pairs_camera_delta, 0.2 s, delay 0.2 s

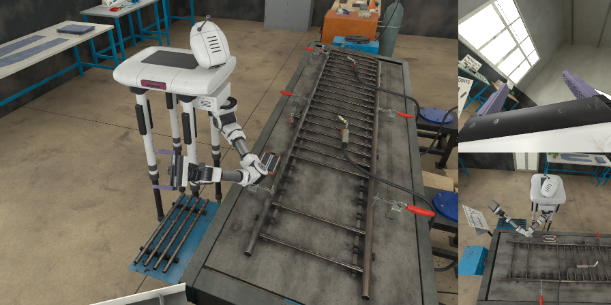R -245 57 1194, -66 -11 -74, 5 -99 10, 110. Base. Camera 1248, -1 -81 -58

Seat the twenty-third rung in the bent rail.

position x=+5 y=+36 z=+48 rotation rx=+18.2 ry=+21.6 rz=+5.2 | base forward=+0 left=+0 turn_left=+0.0
